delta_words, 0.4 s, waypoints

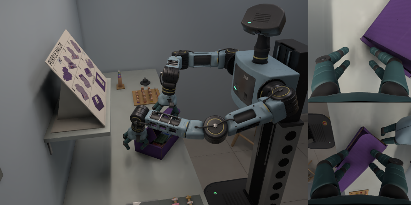R 26 672 1045, -14 99 -2, -98 -14 -16, 49, tips 19 -33 131, 19 32 131, -19 32 131, -19 -32 132. L -118 779 993, -18 93 33, 98 14 15, 46, tips 19 30 131, 19 -32 131, -19 -32 131, -19 32 131. Base. Camera 1620, -2 49 87, 100 4 0

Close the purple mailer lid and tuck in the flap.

R left 1 tipaway 0 close 1t500501501i500499499m500500500r500501500 L left 3 up 9 near 11 tipnear 1 close 16t500495500i500511500m500511500r500489500 B500500500
